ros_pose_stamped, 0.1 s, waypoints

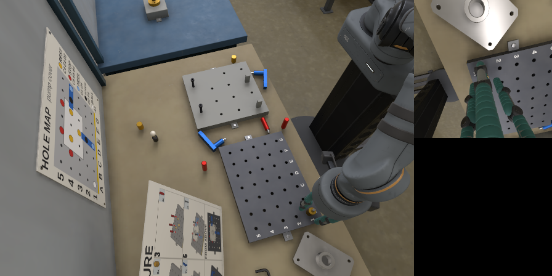R 441 418 916, -1 0 -100, 87 49 -1, 42. Base. Camera 731 486 1606, -9 -47 -88, -96 26 -4
pose: {position: {x: 0.4412, y: 0.4182, z: 0.9159}, orientation: {x: -0.504, y: -0.864, z: 0.004, w: 0.003}}
gripper: {position: 0.0422}
base: {forward: 0.0000, left: 0.0000, turn_left: 0.000}

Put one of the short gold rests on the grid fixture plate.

pose: {position: {x: 0.4410, y: 0.4179, z: 0.9018}, orientation: {x: -0.503, y: -0.864, z: 0.003, w: 0.003}}
